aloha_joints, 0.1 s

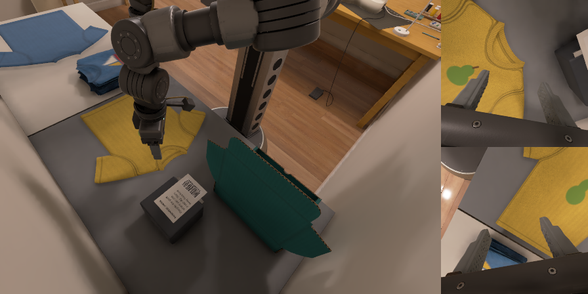R joints 109 2 -105 105 -71 15 -130, 448 -15 174, -1 0 -100, 60 80 0, 72. L joints 106 25 -122 87 -66 16 115, 583 247 116, -1 0 -100, 60 80 0, 72. Torso joints 699. Base. Camera 718 593 625, -43 -38 -82, -77 64 10
[1.843, 0.434, -2.127, 1.515, -1.147, 0.275, 2.002, 0.66, 1.911, 0.040, -1.837, 1.840, -1.235, 0.267, -2.272, 0.66, 0.699, 0.000, 0.000, 0.000]

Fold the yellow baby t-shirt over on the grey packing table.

[1.823, 0.400, -2.146, 1.458, -1.125, 0.288, 1.855, 0.63, 1.860, 0.049, -1.900, 1.682, -1.228, 0.255, -2.312, 0.63, 0.699, 0.000, 0.000, 0.000]
